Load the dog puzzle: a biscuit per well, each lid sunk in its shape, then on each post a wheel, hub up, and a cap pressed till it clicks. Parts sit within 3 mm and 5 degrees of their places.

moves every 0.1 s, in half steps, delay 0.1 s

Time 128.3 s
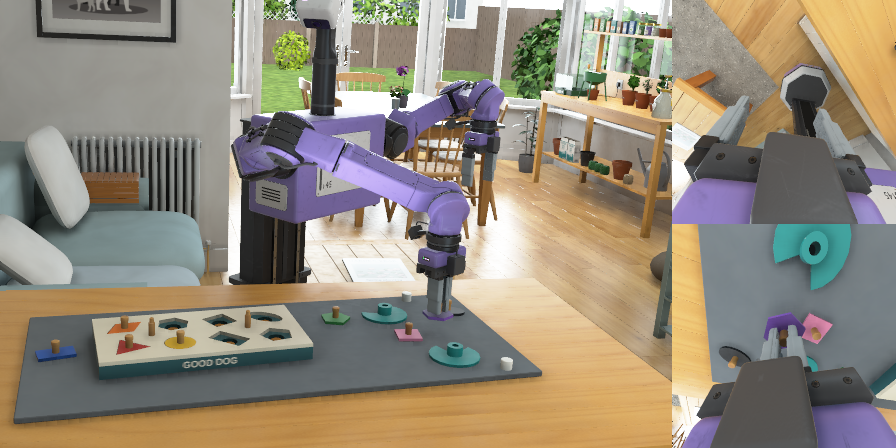C516 R556650636501600499427500432013e477570652 L598614773500600500435500424094e592569856

R357462474501506502500
R350468474501506502500
R348474474502506501500
R348480474501506502500e348534508
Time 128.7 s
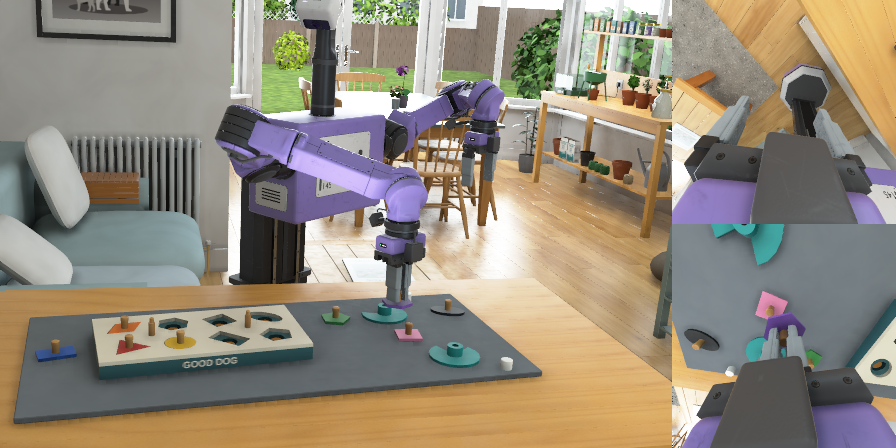C516 R536645633501600499425500434013e459569650 L598614773500600500435500424094e592570856

R348484474501506502500e348556516
R348486474501506502500e351578526
R346490475501506502500e360602535
R346494475501506504500e374628546
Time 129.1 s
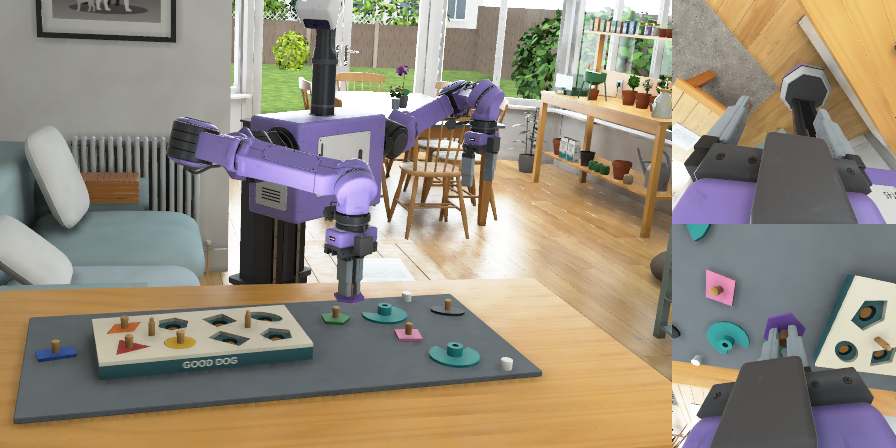C516 R509642628502600500423501437013e429580654 L598614773500600500435500424094e592570856

R348496474501506504500e391650555
R348500474501506504500e414654563
R348500474501506504500
R346504473499506504500
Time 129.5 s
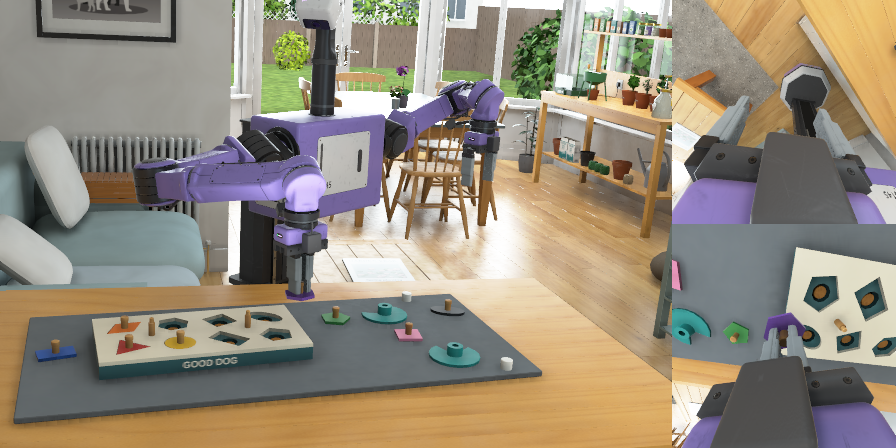C516 R485641625502600500421502439013e413604664 L598614773500600500435500424094e592570856

R344506473499508504500
R344508473e449550576
R344510473501508504500e450522571
R346512473e452506569
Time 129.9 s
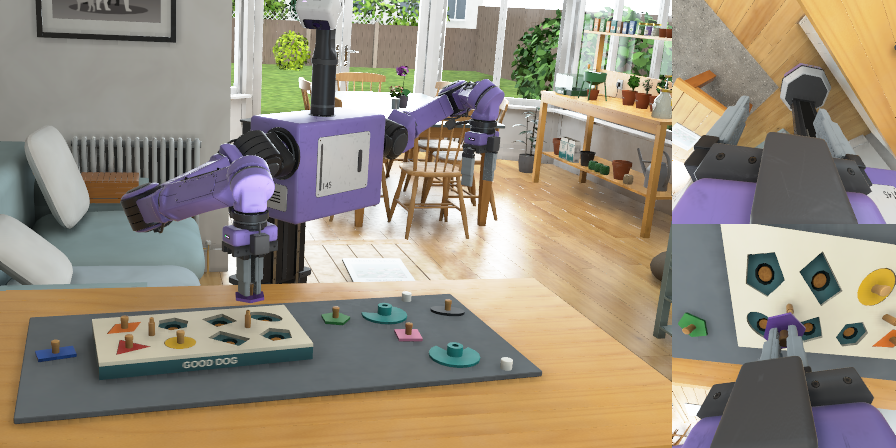C516 R461642621501600500419501442013e405616676 L598614773500600500435500424094e592569856

R361514475501506504500e461500558
R381514479499506502500e471504548
R403516483499506502500
R421520488499506502500
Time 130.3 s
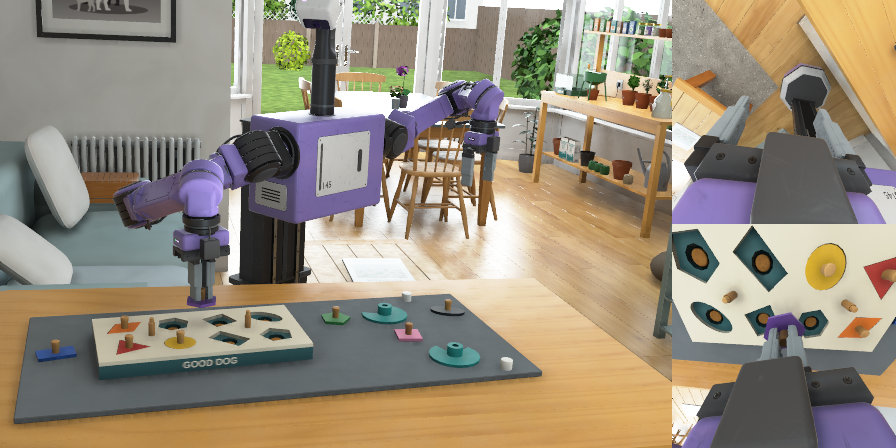C516 R441645617501600500417501444013e399617685 L598614773500600500435500424094e592569856

R441522491501506502500e488500522
R456522492501506502500
R469522495
R480522496
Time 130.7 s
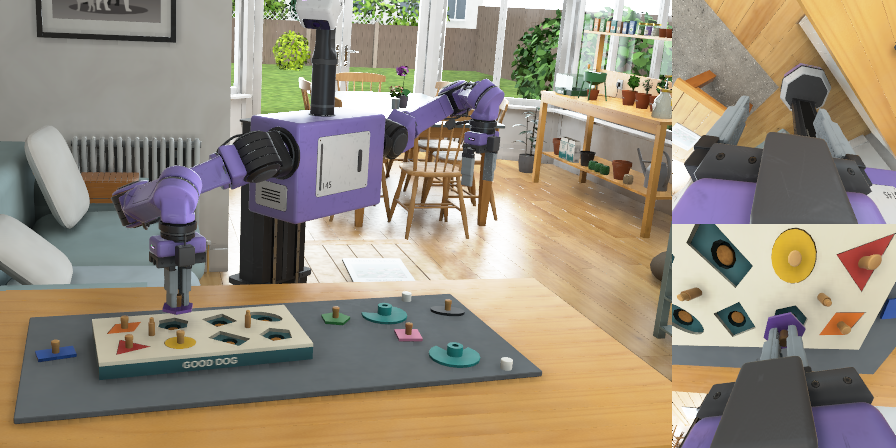C516 R434648616500600500415500447013e398617687 L598614773500600500435500424094e592569856

R489522499
R496518499
R498512501
R500508500
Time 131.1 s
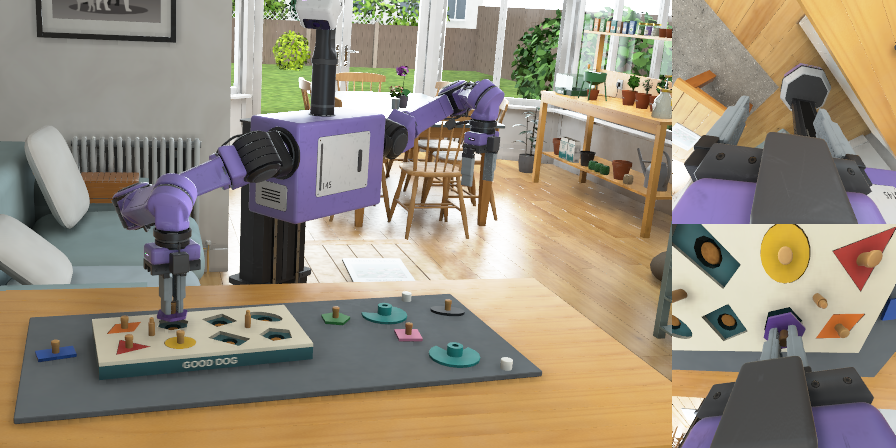C516 R432651615500600500415500447013e398619689 L598614773500600500435500424094e592569856

hold
hold
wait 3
R500506500
R502512501
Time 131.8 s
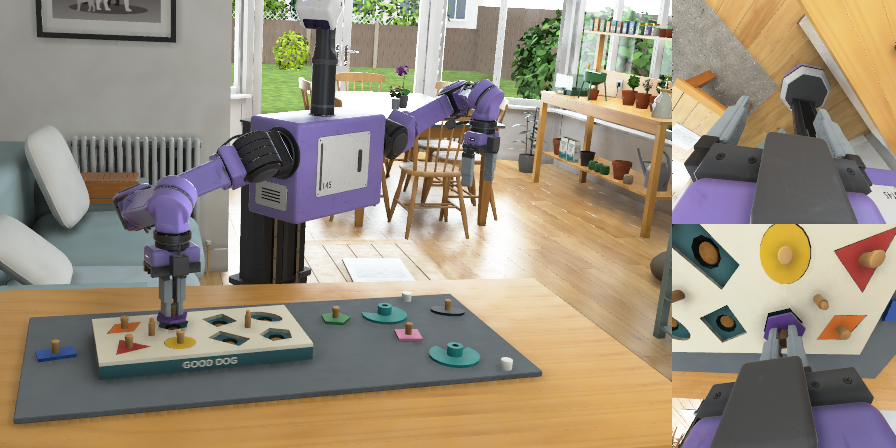C516 R432652615500600500415500447013e398620689 L598614773500600500435500424094e592569856

R502516501
R502516501
R500516500
R500514500
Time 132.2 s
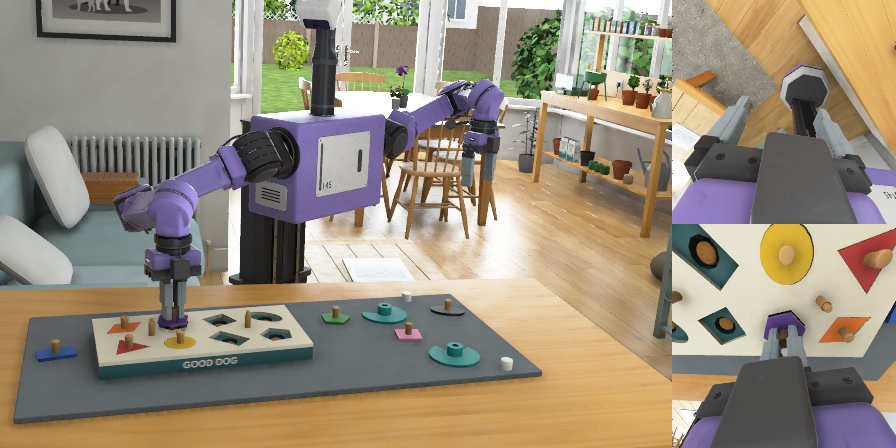C516 R432654615500600500415500447013e398621689 L598614773500600500435500424094e592569856

R500514500
R500512500
hold
hold
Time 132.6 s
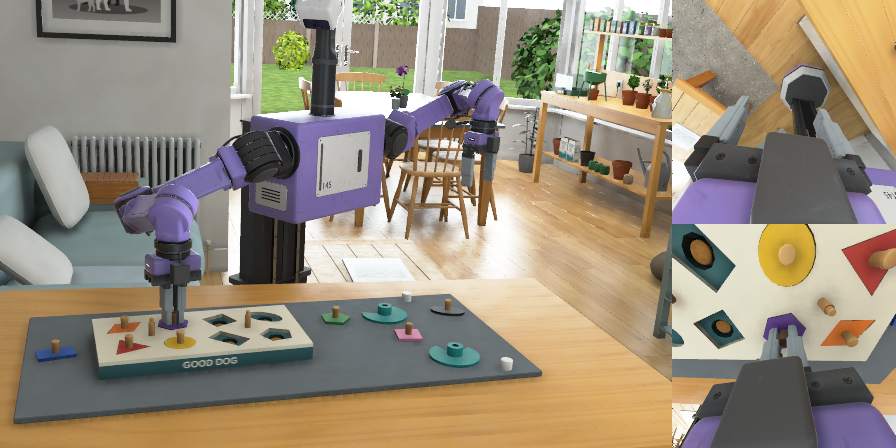C516 R432656615500600500415500447013e399622690 L598614773500600500435500424094e592569856

hold
R500502500500500500514
hold
hold
